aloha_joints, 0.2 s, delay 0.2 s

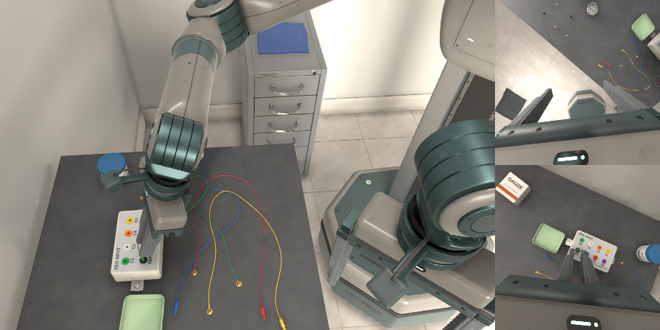R joints 73 37 -69 75 55 -89 68, 789 -354 92, 28 -20 -94, -55 -83 1, 16. L joints 100 10 -88 64 97 -97 54, 719 35 268, 0 0 -100, 0 -100 0, 128. Torso joints 689. Camera 976 16 784, -50 -38 -78, -60 80 0
[1.751, 0.182, -1.545, 1.109, 1.701, -1.701, 0.938, 1.00, 1.276, 0.640, -1.209, 1.317, 0.960, -1.560, 1.187, 0.13, 0.689]

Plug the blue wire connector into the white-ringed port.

[1.751, 0.182, -1.544, 1.109, 1.701, -1.701, 0.938, 1.00, 1.317, 0.664, -1.284, 1.362, 1.003, -1.495, 0.782, 0.13, 0.689]
